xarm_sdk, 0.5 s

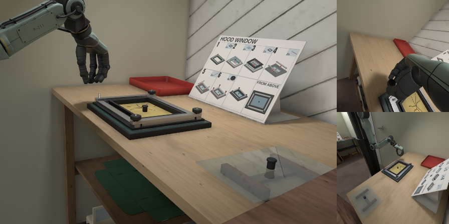R 498 194 102, 0 0 -100, 77 63 0, 21, tips 19 34 149, 28 74 150, 5 74 150, -16 67 146. Base. Camera 216 -880 283, 47 84 -26, 88 -48 5
arm.set_servo_cartesian([498.4, 193.9, 102.0, -179.8, 0.0, 129.2])
arm.set_gripper_position(151)
arm.move_thumb(19.1, 34.3, 148.6)
arm.move_index(28.0, 73.6, 150.3)
arm.move_middle(5.0, 74.2, 149.5)
arm.move_ring(-16.1, 67.4, 145.6)
base.move(0.0, 0.0, 0.0)

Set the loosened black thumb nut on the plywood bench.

arm.set_servo_cartesian([473.8, 278.2, 86.2, -179.7, 0.1, 111.0])
arm.set_gripper_position(42)
arm.move_thumb(20.3, 42.2, 146.8)
arm.move_index(27.4, 67.0, 148.6)
arm.move_middle(5.1, 72.7, 149.2)
base.move(-0.1, 0.0, 0.0)
